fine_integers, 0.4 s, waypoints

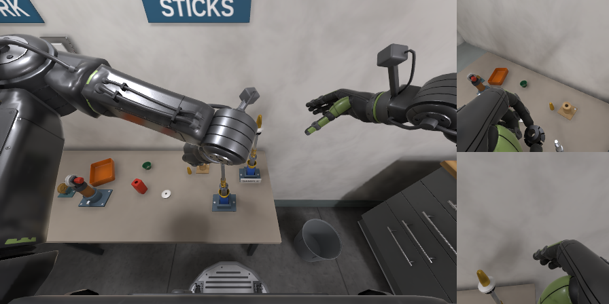R 461 -222 404, 23 63 -74, 94 -34 0, 96, tips 15 -12 123, 21 106 124, 4 106 125, -13 107 122, -28 104 102. L 384 40 330, 26 -20 -94, -50 -86 4, 14, tips 17 -26 107, 18 -65 108, 6 -44 68, -10 -41 60, -22 -40 54. Base. Head 0 49. Camera 101 -2 674, 66 0 -75, 0 -100 0
46098,-22247,40371,-21283,-14904,-8221,9600,1496,-1204,12306,2111,10566,12424,395,10633,12532,-1254,10669,12163,-2815,10436,10223,38417,4024,32976,28775,-7695,4668,1363,1724,-2579,10656,1801,-6528,10845,606,-4357,6762,-957,-4137,5997,-2179,-4030,5447,0,0,0,2,8510

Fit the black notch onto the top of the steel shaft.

46108,-22265,40364,-21285,-14903,-8219,9600,1492,-1200,12307,2112,10562,12425,393,10631,12533,-1256,10666,12164,-2815,10434,10224,39695,2010,32471,28971,-8054,4539,1099,1712,-2703,10546,1851,-6153,10719,608,-4357,6773,-963,-4133,6000,-2159,-4031,5458,-2,-6,-1,18,8502
